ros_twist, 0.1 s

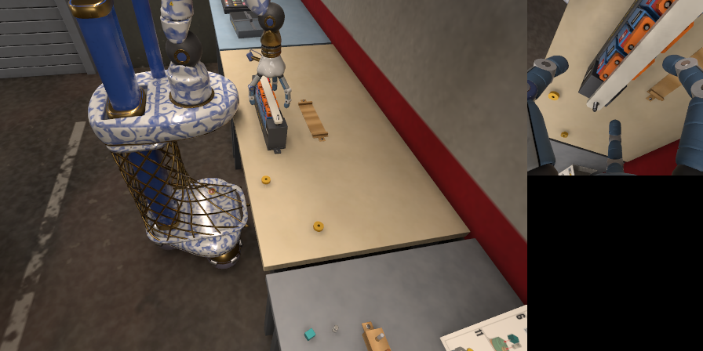R 325 -111 1016, 4 -5 -100, 99 14 3, 114, tips 0 -65 147, 57 33 147, -56 32 147. Base. Camera 115 -961 1607, 15 64 -75, 98 -19 3

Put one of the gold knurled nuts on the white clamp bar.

twist: {linear: {x: -0.065, y: -0.264, z: 0.040}, angular: {x: 0.03, y: 0.07, z: 0.43}}
gripper: {position: 0.098}
thumb: {thumb_x: 0.000, thumb_y: 0.021, thumb_z: 0.001}
index: {index_x: -0.026, index_y: -0.014, index_z: 0.000}
middle: {middle_x: 0.030, middle_y: -0.018, middle_z: 0.000}
cmd_vel: {linear: {x: 0.000, y: 0.000}, angular: {z: 0.00}}
